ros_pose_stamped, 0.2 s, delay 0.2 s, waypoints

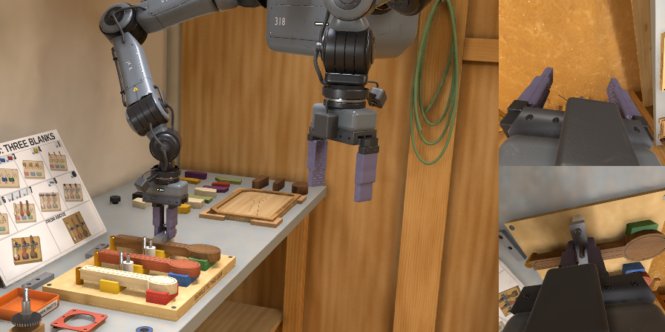R 268 -243 937, 0 0 -100, -57 82 0, 21. L 317 378 1194, 0 0 -100, 0 -100 0, 94. Base. Camera 1069 1159 1456, -58 -78 -22, -81 59 4
right_pose: {position: {x: 0.2683, y: -0.2426, z: 0.9371}, orientation: {x: 0.300, y: -0.954, z: -0.001, w: 0.001}}
right_gripper: {position: 0.0211}
left_pose: {position: {x: 0.3171, y: 0.3778, z: 1.1938}, orientation: {x: -1.000, y: 0.000, z: 0.000, w: 0.000}}
left_gripper: {position: 0.0940}
base: {forward: 0.0000, left: 0.0000, turn_left: 0.000}

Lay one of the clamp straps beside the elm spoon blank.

right_pose: {position: {x: 0.2680, y: -0.2426, z: 0.9363}, orientation: {x: 0.298, y: -0.955, z: 0.001, w: -0.003}}
right_gripper: {position: 0.0281}
left_pose: {position: {x: 0.3171, y: 0.3780, z: 1.1939}, orientation: {x: -1.000, y: 0.000, z: 0.000, w: 0.000}}
